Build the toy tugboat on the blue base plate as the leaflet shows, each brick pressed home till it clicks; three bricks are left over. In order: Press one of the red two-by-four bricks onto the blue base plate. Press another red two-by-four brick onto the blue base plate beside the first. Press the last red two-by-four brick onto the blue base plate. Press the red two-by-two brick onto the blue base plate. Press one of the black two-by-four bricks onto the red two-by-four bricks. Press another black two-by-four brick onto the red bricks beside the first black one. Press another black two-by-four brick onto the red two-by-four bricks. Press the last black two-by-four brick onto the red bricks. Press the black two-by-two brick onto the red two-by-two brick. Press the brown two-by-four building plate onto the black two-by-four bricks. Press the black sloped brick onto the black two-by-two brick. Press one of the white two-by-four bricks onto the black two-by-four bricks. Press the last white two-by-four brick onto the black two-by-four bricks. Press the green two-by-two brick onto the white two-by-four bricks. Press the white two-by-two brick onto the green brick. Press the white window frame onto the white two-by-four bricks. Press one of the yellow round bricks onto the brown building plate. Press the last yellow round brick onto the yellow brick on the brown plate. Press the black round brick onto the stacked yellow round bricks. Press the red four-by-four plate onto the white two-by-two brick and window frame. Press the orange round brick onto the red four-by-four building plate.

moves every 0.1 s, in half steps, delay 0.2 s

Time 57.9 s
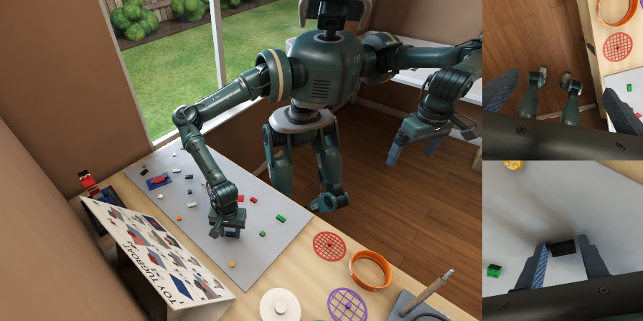C543 R482697366500600500401500515042e450625432 L608626378501600499404500472110e662580430

hold
R500496500
R500480500
R497464503501502502500
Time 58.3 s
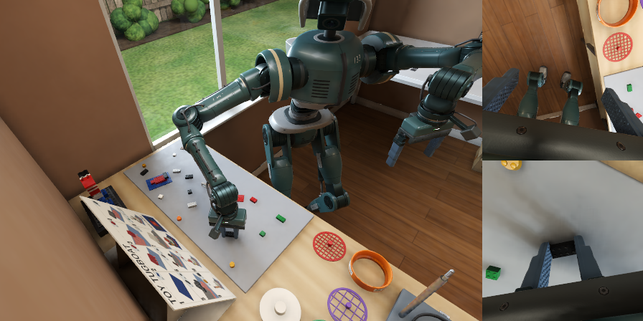C543 R482698366500600500401500516031e450625432 L608626378501600499404500472110e662580430

R476464523501510502500
R448474547503518501500
R425478567502526499500
R411480580503532501500e492336532
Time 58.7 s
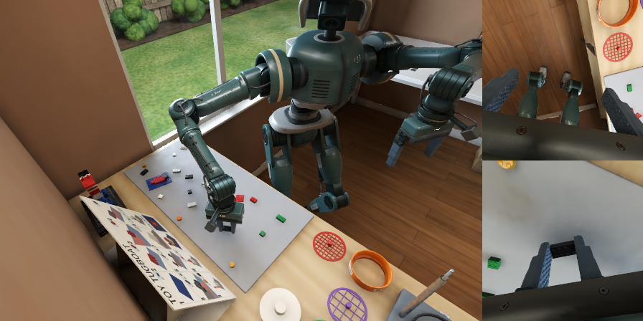C543 R479692370499600500402499520031e448620434 L608627378500600499404500472110e662580430

R404482586504534501500
R402486587504534501500
R402488585503534501500
R404492586503534501500
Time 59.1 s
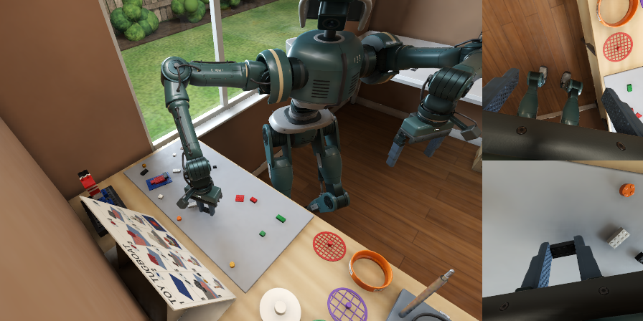C543 R460688387499600503409498542031e446589441 L608627378500600499404500472110e662580430

R404494586504534501500
R403496589504534501500
R403500589504534501500
R405504588504534501500
